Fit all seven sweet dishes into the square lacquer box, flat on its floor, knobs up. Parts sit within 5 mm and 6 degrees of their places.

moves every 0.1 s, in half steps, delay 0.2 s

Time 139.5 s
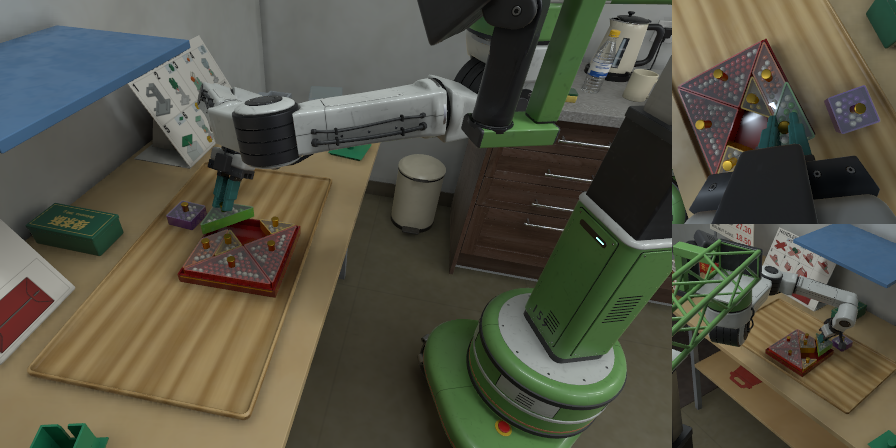C539 R436647439476585453411500546017e475573391

R502526499
R500522500
R500516500
R501510502
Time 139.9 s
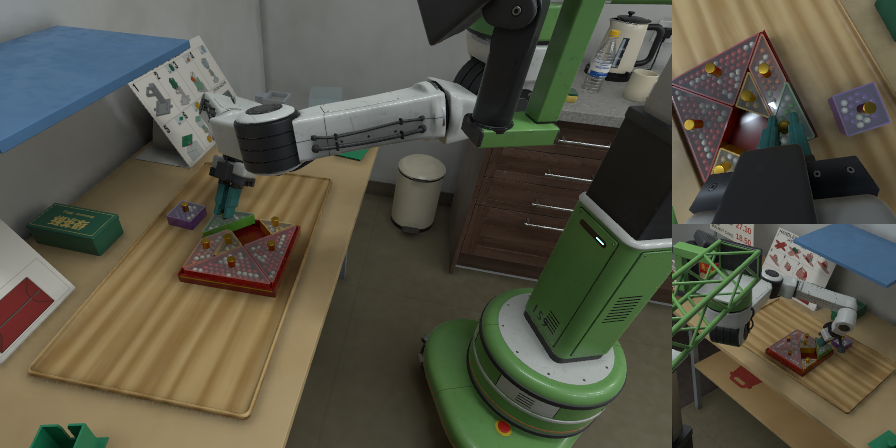C539 R436653439476585453411500546017e475577392

R500506500
R500502500
hold
hold
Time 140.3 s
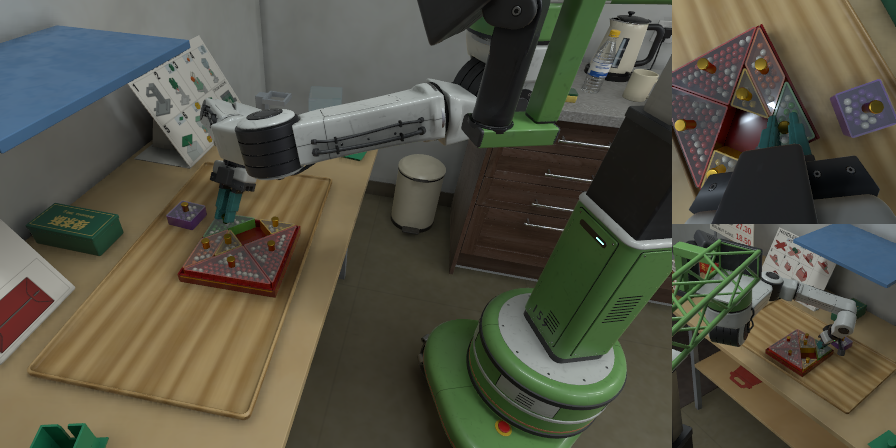C539 R436655439476585453411500546017e475578392

hold
hold
hold
hold
R499500498500500500514
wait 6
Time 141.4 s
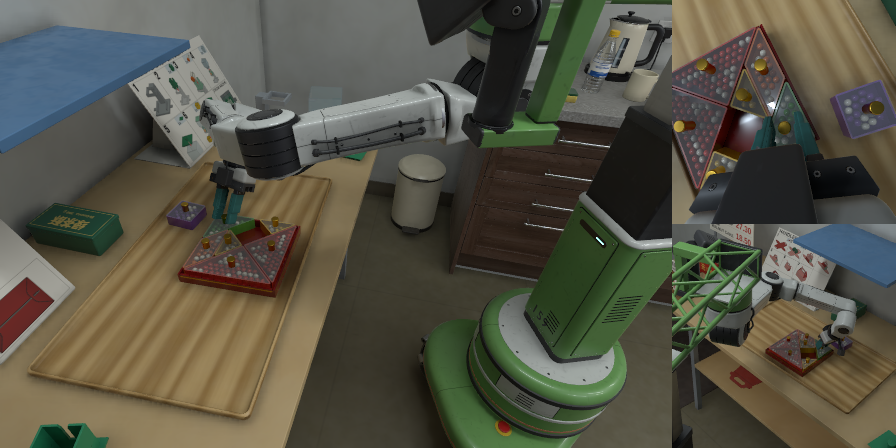C539 R436655439476585453411500546031e475578392

hold
R503480500500500500511e497480500
R500458503
R489438508500506500500
R475434513500514500500
